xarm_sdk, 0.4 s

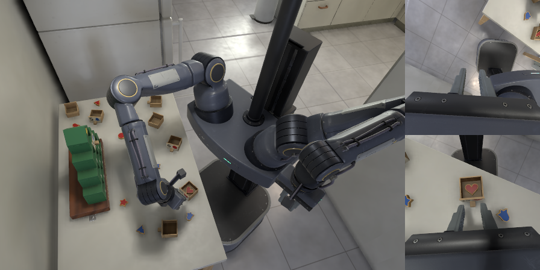R 383 23 59, -50 -4 -87, -7 100 -1, 30. L 236 324 294, 0 0 -100, 0 -100 0, 25. Base. Camera 661 361 1012, -45 -41 -80, -73 68 7
right.set_servo_cartesian([382.6, 22.8, 59.2, -179.6, -29.9, -176.1])
right.set_gripper_position(234)
left.set_servo_cartesian([235.7, 323.5, 294.4, 179.9, -0.2, 0.2])
left.set_gripper_position(192)
base.move(0.0, 0.0, 0.0)

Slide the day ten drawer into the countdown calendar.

right.set_servo_cartesian([374.5, 22.2, 29.7, -179.8, -30.4, -175.5])
left.set_servo_cartesian([235.9, 323.4, 294.4, 179.9, -0.2, 0.2])
base.move(0.1, -0.1, 0.0)
